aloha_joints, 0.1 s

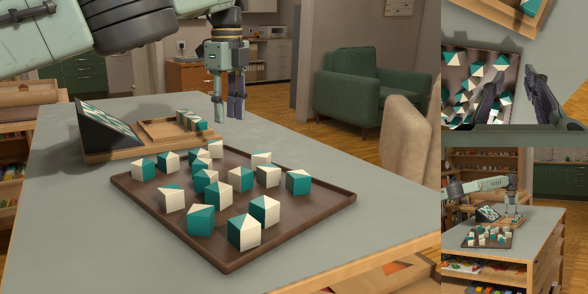R joints 30 106 -86 82 -74 96 -59, 785 122 98, 0 0 -100, 93 37 0, 40. Torso joints 578. Base. Camera 472 -538 272, 38 86 -33, 91 -41 -2
[0.524, 1.852, -1.509, 1.424, -1.299, 1.669, -1.026, 0.33, 0.578, 0.000, 0.000, 0.000]

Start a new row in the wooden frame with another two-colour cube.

[0.612, 1.833, -1.496, 1.432, -1.318, 1.677, -1.227, 0.33, 0.578, 0.000, 0.000, 0.000]
